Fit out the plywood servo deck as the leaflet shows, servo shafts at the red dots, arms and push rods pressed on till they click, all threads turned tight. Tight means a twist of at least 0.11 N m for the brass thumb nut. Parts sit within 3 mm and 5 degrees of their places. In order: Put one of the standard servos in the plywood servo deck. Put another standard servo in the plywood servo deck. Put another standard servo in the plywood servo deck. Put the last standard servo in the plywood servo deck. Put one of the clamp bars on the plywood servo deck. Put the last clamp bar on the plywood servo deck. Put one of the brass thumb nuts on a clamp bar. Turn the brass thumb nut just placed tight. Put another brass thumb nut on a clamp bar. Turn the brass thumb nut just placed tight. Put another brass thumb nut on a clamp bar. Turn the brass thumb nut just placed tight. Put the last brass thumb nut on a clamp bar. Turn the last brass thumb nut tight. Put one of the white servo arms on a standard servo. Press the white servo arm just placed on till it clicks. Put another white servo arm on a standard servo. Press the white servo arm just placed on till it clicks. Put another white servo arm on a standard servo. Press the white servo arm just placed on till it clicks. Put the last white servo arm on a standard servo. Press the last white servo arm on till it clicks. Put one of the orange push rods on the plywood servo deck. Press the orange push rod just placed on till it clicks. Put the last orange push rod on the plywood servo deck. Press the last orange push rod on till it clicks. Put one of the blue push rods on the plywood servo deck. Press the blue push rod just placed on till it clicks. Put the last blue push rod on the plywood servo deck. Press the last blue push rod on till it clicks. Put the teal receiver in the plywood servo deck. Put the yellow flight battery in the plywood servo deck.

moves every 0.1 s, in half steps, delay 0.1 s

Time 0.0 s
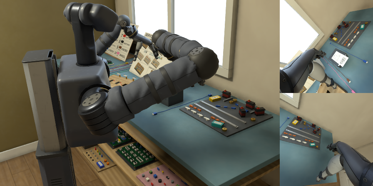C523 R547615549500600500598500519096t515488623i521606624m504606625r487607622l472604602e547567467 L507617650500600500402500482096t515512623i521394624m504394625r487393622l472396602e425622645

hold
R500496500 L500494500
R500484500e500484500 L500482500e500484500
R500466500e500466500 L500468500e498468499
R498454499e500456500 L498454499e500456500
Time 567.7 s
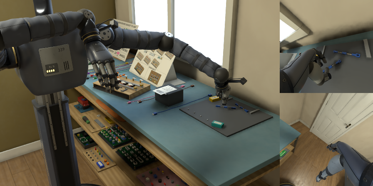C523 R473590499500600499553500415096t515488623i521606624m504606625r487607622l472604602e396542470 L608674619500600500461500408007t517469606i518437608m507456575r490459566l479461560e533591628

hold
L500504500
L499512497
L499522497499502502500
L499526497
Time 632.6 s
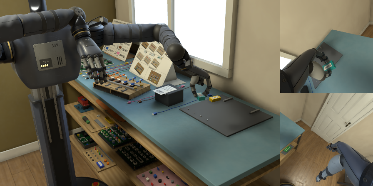C523 R462590517500600499552500415096t515488623i521606624m504606625r487607622l472604602e385542488 L562630559500600500401500484023t514473624i523434625m506434625r490457556l478459551e527580634

L466468479500532500500
L479482488500518500500
L491492495
hold
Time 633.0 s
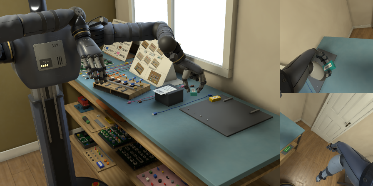C523 R462590517500600499552500415096t515488623i521606624m504606625r487607622l472604602e385542488 L555624555501600500400501505023t514473624i523434625m506434625r490457556l478459551e526579637

hold
hold
B497500500
B490500500
B478500500
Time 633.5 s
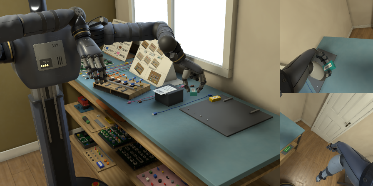C523 R462590517500600499553500415096t515488623i521606624m504606625r487607622l472604602e385542488 L555624555500600500400500504023t514473624i523434625m506434625r490457556l478459551e526578638

B467500501
B456500501
B448500501
B441500500
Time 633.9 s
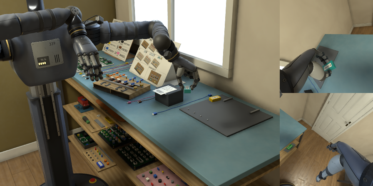C523 R456590528499600500553500415096t515488623i521606624m504606625r487607622l472604602e378542499 L549624566500600500400500504023t514473624i523434625m506434625r490457556l478459551e519579649

B436500500
B434500500
B433500501
B435500501
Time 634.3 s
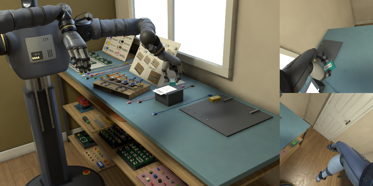C523 R441590551500600500553500415096t515488623i521606624m504606625r487607622l472604602e365542522 L534624589500600500400500504023t514473624i523434625m506434625r490457556l478459551e505579672

Lt502489498i500506499 B439500501
B446500501
B453500501
B463500500
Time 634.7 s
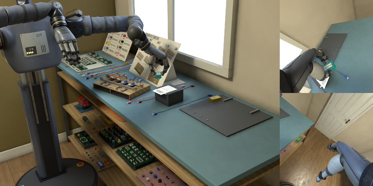C523 R427590574500600499553499415096t515488623i521606624m504606625r487607622l472604602e351542544 L520624613500600500400500504023t515473624i524435625m506434625r490457556l478459551e491579694

B473500500
B485500500
hold
hold
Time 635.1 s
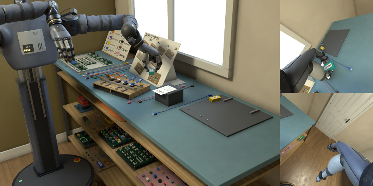C523 R421589585500600499553499415096t515488623i521606624m504606625r487607622l472604602e345542555 L514624623501600500400501504023t515473624i524435626m506434625r490457556l478459551e485579705

hold
hold
hold
L488500512500508500500
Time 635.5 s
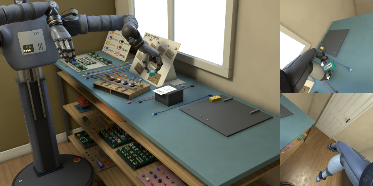C523 R422590584500600500553500415096t515488623i521606624m504606625r487607622l472604602e345542555 L515624622500600500400500504023t515473624i524435626m506434625r490457556l478459551e485579705

L478508521500520500500
L463516541500534500500
L448520559500548500500
L432524578500562500500
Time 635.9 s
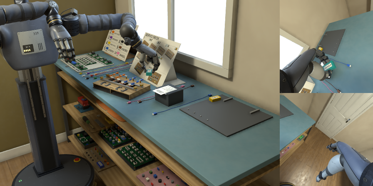C523 R421590584500600500553500415096t515488623i521606624m504606625r487607622l472604602e345542555 L510626627500600500402500518023t515473624i524435626m506434625r490457556l478459551e482577713

L421530588499570502500
L416532592499574502500e396446622
L417532590499574502500e389444606
L424530583499570502500
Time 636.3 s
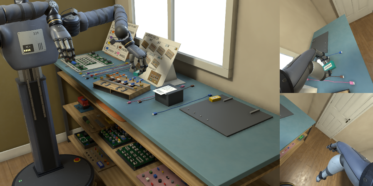C523 R421590584500600499553500415096t515488623i521606624m504606625r487607622l472604602e345542555 L494632645500600500422500562023t515473624i524435626m506434625r490457556l478459551e465567739

L430528577499564502500
L441524567499556502500
L456518553500544500500
L464516544500536500500e471454498
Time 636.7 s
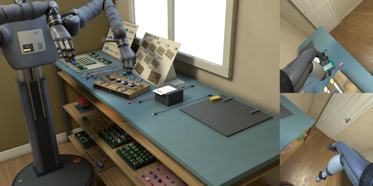C523 R421590584500600499553500415096t515488623i521606624m504606625r487607622l472604602e345542555 L479638661500600500459500591023t515473624i524435626m506434625r490457556l478459551e446553750

L467516543500534500500e466492514
L461518549500538500500
L448522562500548500500
L436526571501560503500
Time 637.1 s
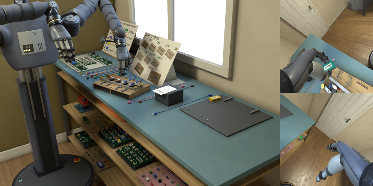C523 R421590584500600500553500415096t515488623i521606624m504606625r487607622l472604602e345542555 L471642671500600500484500599023t515473624i524435626m506434625r490457556l478459551e438550754

L426528579501568503500
L422532586500572500500
L424534583500570500500e460510508
L432536578502564501500e497472493
